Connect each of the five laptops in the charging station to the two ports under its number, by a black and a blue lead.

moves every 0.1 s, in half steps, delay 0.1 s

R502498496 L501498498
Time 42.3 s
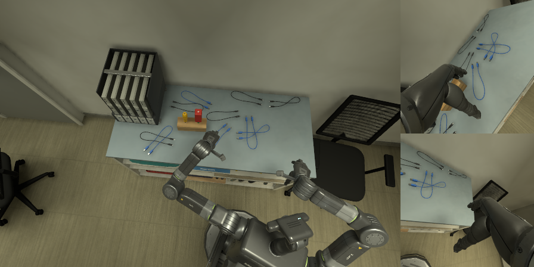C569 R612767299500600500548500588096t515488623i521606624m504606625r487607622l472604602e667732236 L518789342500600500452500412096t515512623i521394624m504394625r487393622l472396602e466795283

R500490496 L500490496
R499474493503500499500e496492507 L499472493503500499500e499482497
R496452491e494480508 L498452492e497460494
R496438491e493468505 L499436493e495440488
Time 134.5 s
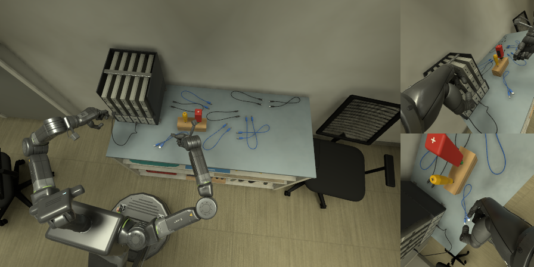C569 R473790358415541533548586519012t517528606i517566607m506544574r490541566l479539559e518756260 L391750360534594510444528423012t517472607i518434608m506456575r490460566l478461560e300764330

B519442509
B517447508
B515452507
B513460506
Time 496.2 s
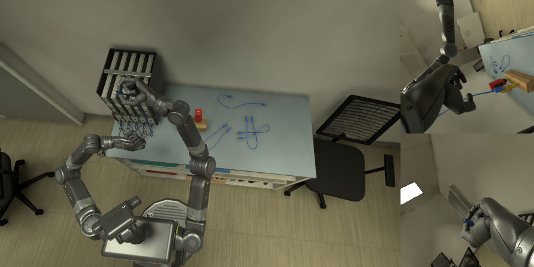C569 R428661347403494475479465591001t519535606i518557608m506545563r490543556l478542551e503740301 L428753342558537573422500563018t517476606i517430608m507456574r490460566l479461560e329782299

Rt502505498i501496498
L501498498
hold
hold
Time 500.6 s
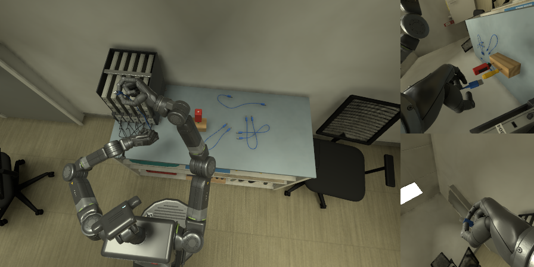C569 R429661347403494475479465591001t520535606i519557608m506545563r490543556l478542551e503741301 L435770357530535589406497533010t517471606i518436608m507456574r490460566l479461560e335787302

Lt500499500i501505500
Lt500497500i500505500
Lt500496500i500505500
Rt500505497 Lt500496500i500505500
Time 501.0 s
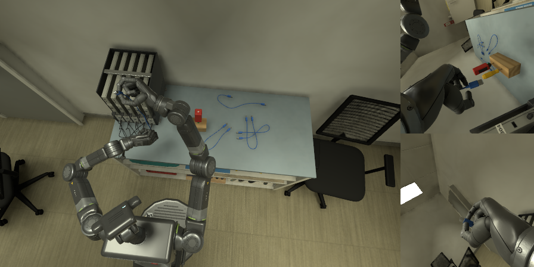C569 R429661347403494475479465591001t520535606i519557608m506545563r490543556l478542551e503741301 L435770357530535589406497533005t517468606i518442608m507456574r490460566l479461560e335787302

Lt500496500i501505500
Lt500497500i501505500
Lt500497500i501505499
Lt500501500i500501500
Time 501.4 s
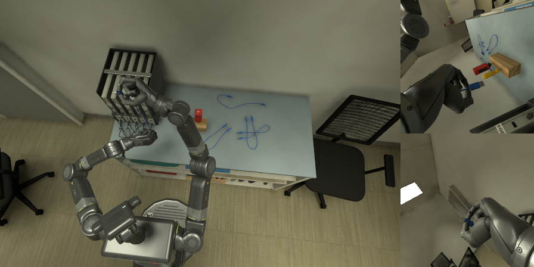C569 R429661347403494475479465591001t520535605i519557608m506545563r490543556l478542551e503741301 L435770357530535589406497533000t517465607i519447608m507456574r490460566l479461560e335787302

Lt501496498i501505497m500500499r500500499l500500499
Lt501491495i502509494m500500497r500500497l500500497
Lt501488493i502512492l501500497
Lt501488494m500500497r500500497
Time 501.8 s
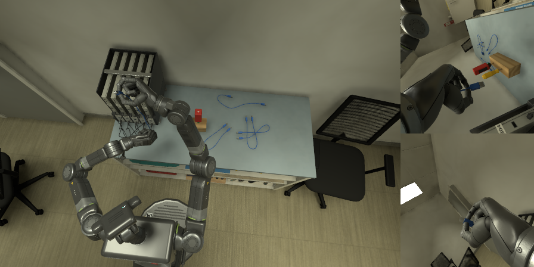C569 R429661347403494475479465591001t520535605i519557608m506545563r490543556l478542551e503741301 L435770357530535589406497533000t518464606i519449607m507456571r490460564l479461557e335787302

Lm500500497r500500497l501499497
Lm500500497
Lm500500497r500500497
Li502511493m500500497r500500497l500500498
hold
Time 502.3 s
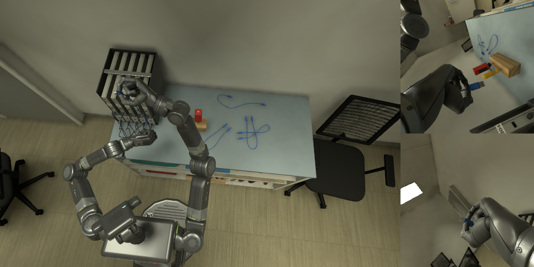C569 R429661347403494475479465591001t520535605i519557608m506545563r490543556l478542551e503741301 L435770357530535589406497533000t518464606i520449607m507456567r490460560l479460554e335787302

R505500498 L502496496499498502500m500500497r500499497l500500498
R517516507499502497500 L504494497488492501500
R531536519497504496500 L504490497478488499500m500500497l500499498
R553564533495508493500 L504486500467482498500
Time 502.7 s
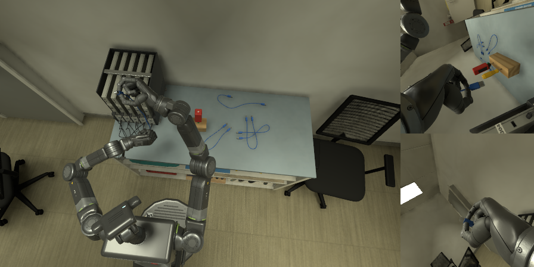C569 R430663348403495476479465591001t520535605i519557608m506545563r490543556l478542551e505743302 L435770357527538588405498530000t518464606i519449607m507456565r490459558l479460552e337786303

R568584543493512492500 L506484501461480497500m500499498r499499499l500499499
R575596547494514490500e565562501 L506484501458476498500
R571600545492514489500 L504484500457476500500
R566604542492514489500 L504484500459476501500r500498499l500499500
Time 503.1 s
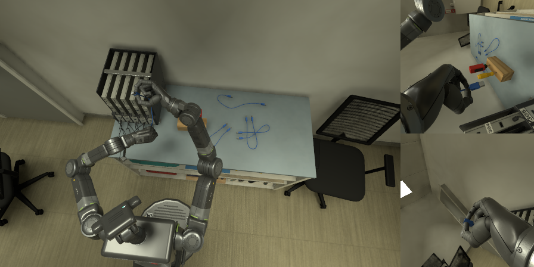C569 R444682358401500485486471595001t520535605i519557608m506545563r490543556l478542551e517755302 L436768357515563577401506514000t518464606i519449607m507455562r490458557l478459551e343779308

R558610536492514489500 L502484501458478498500
R551616532490516488500 L504484502458478498500
R544620528491516486500 L503484504458478498500
R536624522491518486500 L503486504460476499500
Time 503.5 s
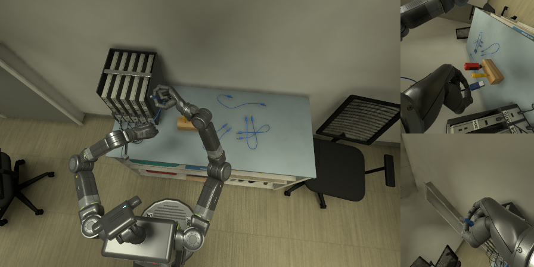C569 R453702364400506494493477597001t520535605i519557608m506545563r490543556l478542551e527769299 L436767357506580560400509499000t518464606i519449607m507455562r490457556l478458551e350773312

R532626517491518486500e553566469 L501486503458476498500
R529626513489518487500e551560464 L501486503458476498500
R531626510486518488500e550556461 L501486503458478498500
R543622496477522492500 L501488503455478499500
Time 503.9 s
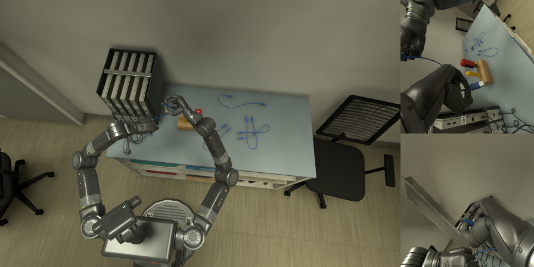C569 R460730369401515507504485599001t520535605i519557608m506545563r490543556l478542551e537781293 L436765357499594533402507479000t518464606i519449607m507455562r490457556l478458551e356767315

R556616480467526498500 L505488498453480495500e534472509
R565600464455530508500t500506497 L516488483447490490500
R561592453448528517500t500505497 L528488465441502480500
R534592462442522528500t500506497i501495498 L537494447439516470500
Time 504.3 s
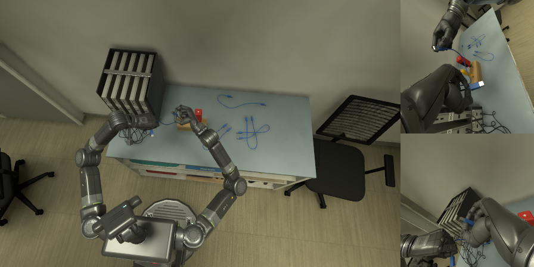C569 R472750364403515521523511597001t520535605i519557608m506545563r490543556l478542551e550788280 L439763353504600499404504471000t518464606i519449607m507455562r490457556l478458551e363764316

R503600477438516535500t500508496i501493497 L543496441442522464500
R469606495437508541500t500509496i501492496 L545500438444526461500
R449608502441504543500t500505498i500496498 L545500438443524463500
R436610505442502544500 L542504443439516465500
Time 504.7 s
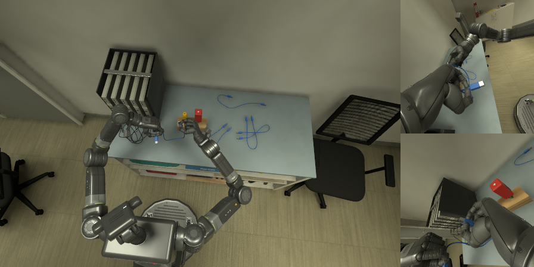C569 R469770362403499525521554582001t519535606i518557609m506545563r490543556l478542551e550798275 L449763341524588460403518482000t518464606i519449607m507455562r490457556l478458551e369774317

R433614503443502542500t501505497 L534508453436506471500
R435620495444506536500e463560496 L523514469436490479500
R440626484446508528500e469554490 L510516485437476491500
R449624468450512512500 L498518504440462506500
